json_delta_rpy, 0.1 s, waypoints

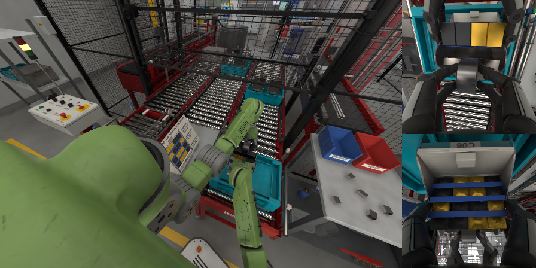R 556 175 240, 72 26 -64, -34 94 0, 123, tips 19 -72 146, 18 67 147, -18 67 147, -18 -71 146. L 625 200 290, 0 -14 -99, -33 93 -13, 28, tips 19 21 146, 18 -23 146, -18 -23 147, -18 21 146. Base. Head 43 46. Camera 99 61 893, 51 47 -72, 68 -73 0

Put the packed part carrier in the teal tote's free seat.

{"right": {"position": {"x": 10.6, "y": -33.2, "z": 7.5}, "rotation": {"roll": 0.4, "pitch": -0.6, "yaw": -0.4}, "grip": 0.86, "thumb": {"thumb_x": -0.2, "thumb_y": 21.8, "thumb_z": 4.8}, "index": {"index_x": 0.0, "index_y": -46.1, "index_z": 1.0}, "middle": {"middle_x": 0.0, "middle_y": -46.1, "middle_z": 1.0}, "ring": {"ring_x": 0.0, "ring_y": 49.5, "ring_z": 2.8}}, "left": {"position": {"x": 11.1, "y": -32.3, "z": 11.5}, "rotation": {"roll": 0.0, "pitch": -0.7, "yaw": -0.1}, "grip": 0.11, "thumb": {"thumb_x": -0.1, "thumb_y": -22.9, "thumb_z": -10.7}, "index": {"index_x": 0.0, "index_y": 35.2, "index_z": -17.5}, "middle": {"middle_x": 0.0, "middle_y": 36.4, "middle_z": -18.9}, "ring": {"ring_x": 0.0, "ring_y": -32.8, "ring_z": -16.8}}, "base": {"forward": 0.4, "left": -0.2, "turn_left": 0.0}, "head": {"pan": -0.2, "tilt": 0.0}}
